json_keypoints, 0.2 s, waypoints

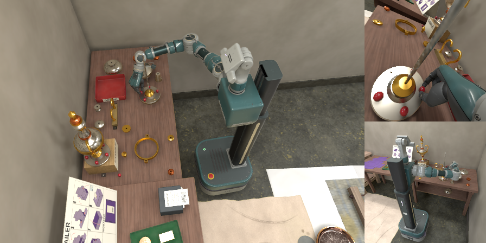R 528 -357 757, -10 9 -99, 62 79 1, 5, tips 16 33 124, 16 60 125, 7 45 63, -10 43 56, -22 42 51. Base. Camera 458 756 2165, -9 -51 -86, -98 18 0
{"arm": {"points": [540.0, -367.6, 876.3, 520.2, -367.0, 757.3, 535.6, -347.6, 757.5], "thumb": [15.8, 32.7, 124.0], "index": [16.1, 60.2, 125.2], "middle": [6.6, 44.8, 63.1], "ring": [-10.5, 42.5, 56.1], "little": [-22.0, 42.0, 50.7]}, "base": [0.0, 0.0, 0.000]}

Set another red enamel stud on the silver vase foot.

{"arm": {"points": [540.0, -367.5, 874.0, 521.8, -365.1, 755.0, 534.2, -349.4, 755.1], "thumb": [15.7, 33.8, 123.5], "index": [16.1, 59.3, 124.6], "middle": [6.6, 44.3, 63.8], "ring": [-10.7, 42.8, 55.9], "little": [-21.4, 41.6, 51.0]}, "base": [0.1, -0.1, 0.000]}
